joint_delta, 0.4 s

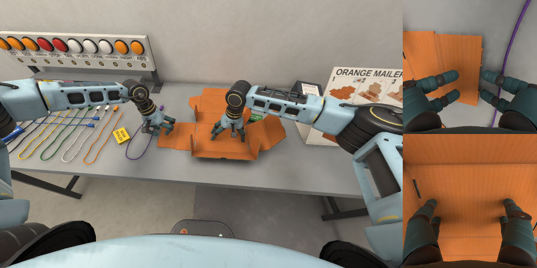R joints 86 29 -96 91 86 -82 -27, 489 -88 14, 1 0 -100, 1 100 0, 112, tips 19 -65 131, 19 66 131, -19 66 131, -19 -66 131. L joints 106 48 -122 97 -72 61 130, 489 198 13, 0 -21 -98, 0 98 -21, 33, tips 19 25 110, 19 -24 110, -19 -24 110, -19 24 110. Torso joints 668. Base. Head 4 53. Camera 124 6 500, 60 4 -80, 6 -100 0

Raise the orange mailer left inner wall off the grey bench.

R490498494492496509498489t500506502i500493503m500496502r500506502 L481469501491491481523504t500501501i500497501m500497501r500502501 T499 B500500500 E500500
